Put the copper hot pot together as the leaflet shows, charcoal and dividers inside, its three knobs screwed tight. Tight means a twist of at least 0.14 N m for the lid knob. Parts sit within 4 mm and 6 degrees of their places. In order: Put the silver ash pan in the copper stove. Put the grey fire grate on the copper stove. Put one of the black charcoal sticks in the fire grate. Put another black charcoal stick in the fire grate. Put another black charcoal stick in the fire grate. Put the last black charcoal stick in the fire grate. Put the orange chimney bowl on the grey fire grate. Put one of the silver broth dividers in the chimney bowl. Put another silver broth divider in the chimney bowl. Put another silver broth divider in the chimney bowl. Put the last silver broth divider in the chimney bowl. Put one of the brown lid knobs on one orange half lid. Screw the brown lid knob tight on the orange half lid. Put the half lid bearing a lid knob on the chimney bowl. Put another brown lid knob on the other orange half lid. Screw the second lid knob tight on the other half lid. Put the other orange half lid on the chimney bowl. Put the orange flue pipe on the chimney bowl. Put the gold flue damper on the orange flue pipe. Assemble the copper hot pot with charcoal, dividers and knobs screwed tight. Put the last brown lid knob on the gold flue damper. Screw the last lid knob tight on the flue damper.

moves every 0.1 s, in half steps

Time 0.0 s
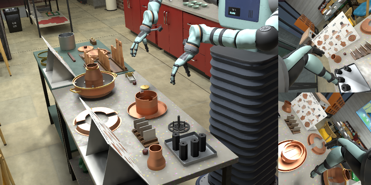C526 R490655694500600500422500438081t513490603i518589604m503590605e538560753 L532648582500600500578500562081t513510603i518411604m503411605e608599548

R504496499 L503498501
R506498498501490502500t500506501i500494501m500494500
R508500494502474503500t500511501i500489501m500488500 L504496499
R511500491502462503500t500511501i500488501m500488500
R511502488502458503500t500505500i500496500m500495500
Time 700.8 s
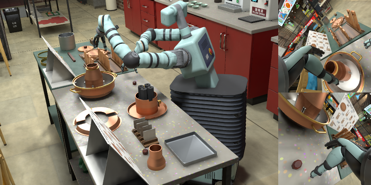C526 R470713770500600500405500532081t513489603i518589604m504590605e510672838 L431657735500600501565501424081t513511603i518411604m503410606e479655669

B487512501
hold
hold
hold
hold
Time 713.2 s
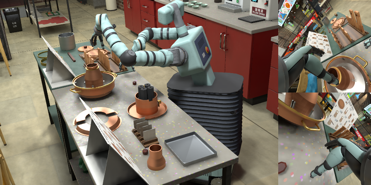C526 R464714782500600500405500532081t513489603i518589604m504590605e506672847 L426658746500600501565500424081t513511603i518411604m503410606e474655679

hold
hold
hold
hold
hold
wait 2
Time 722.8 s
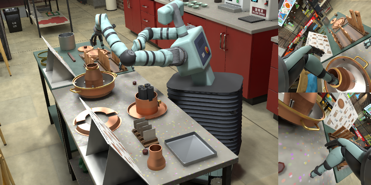C526 R464714783500600500405500532081t513489603i518589604m504590605e506672847 L425658747501600501565500424081t513511603i518411604m503410606e474655680

hold
hold
hold
hold
hold
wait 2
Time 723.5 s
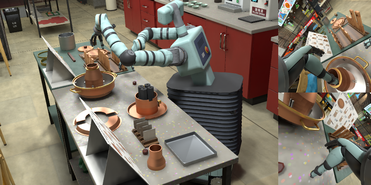C526 R464714783500600500405500532081t513489603i518589604m504590605e506672847 L425658747501600501565500424081t513511603i518411604m503410606e474655680

hold
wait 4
B496504500
B486514500
B478522500
B476525500
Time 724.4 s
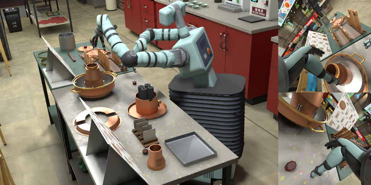C526 R467714774500600500405500532081t513489603i518589604m504590605e509672840 L429658739500600500565500424081t513511603i518411604m503410606e477655672

B480520500
B490509500
hold
hold
hold
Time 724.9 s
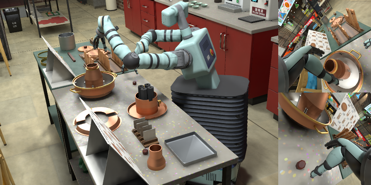C526 R469715770500600499405501532081t513489603i518589604m504590605e512673834 L430659736501600500564499424081t513511603i518411604m503410606e479655667

hold
hold
hold
hold
hold
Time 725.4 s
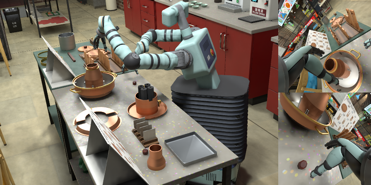C526 R469714769500600500405500532081t513489603i518589604m504590605e512672834 L431658734501600500565500424081t513511603i518411604m503410606e480655666

hold
hold
hold
hold
B501499500
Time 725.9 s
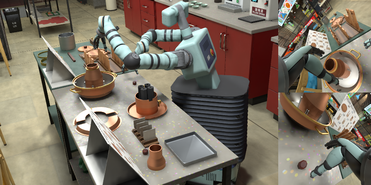C526 R469714769500600500405500532081t513489603i518589604m504590605e512672834 L431658734501600501565500424081t513511603i518411604m503410606e480655666

B508491500
B518481500
B525475500
B524476500
B515484500
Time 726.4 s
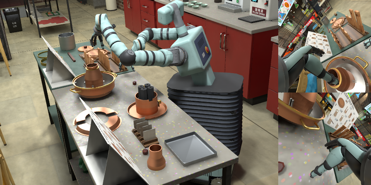C526 R463715784501600499405501532081t513489603i518589604m504590605e507673847 L424659750501600500565499424081t513511603i518411604m503410606e474655679

hold
hold
hold
hold
hold
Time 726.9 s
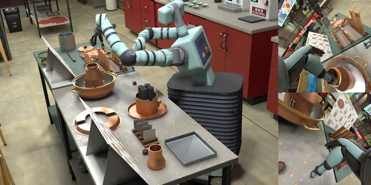C526 R464714783500600500405500532081t513489603i518589604m504590605e506672848 L425658748501600501565500424081t513511603i518411604m503410606e474655680

hold
hold
hold
hold
hold
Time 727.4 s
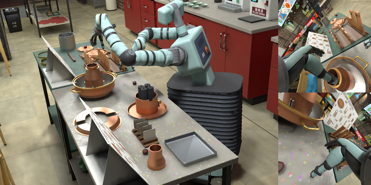C526 R464714783500600500405500532081t513489603i518589604m504590605e506672848 L425658748500600501565500424081t513511603i518411604m503410606e474655680

hold
hold
hold
hold
hold
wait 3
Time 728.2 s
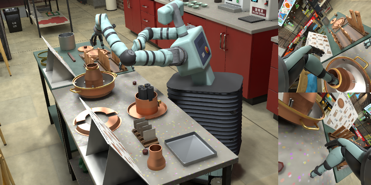C526 R464714783500600500405500532081t513489603i518589604m504590605e506672848 L425658748501600501565500424081t513511603i518411604m503410606e474655680

hold
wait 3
B499501500
B493508500
B484519500
B478526500
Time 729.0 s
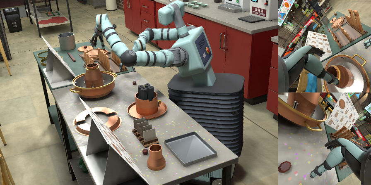C526 R465714780500600499405501532081t513489603i518589604m504590605e508672843 L426658745501600500565499424081t513511603i518411604m503410606e476655675

B479526500
B485519500
hold
hold
hold
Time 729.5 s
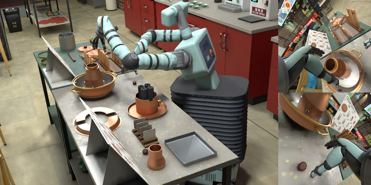C526 R468714770500600499405500532081t513489603i518589604m504590605e511673834 L429658735501600500564500424081t513511603i518411604m503410606e478655666

hold
hold
hold
hold
hold
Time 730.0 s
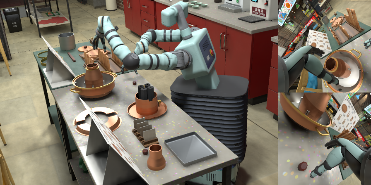C526 R468714768500600500405500532081t513489603i518589604m504590605e511672833 L430658733501600501565500424081t513511603i518411604m503410606e479655665

hold
hold
hold
hold
hold
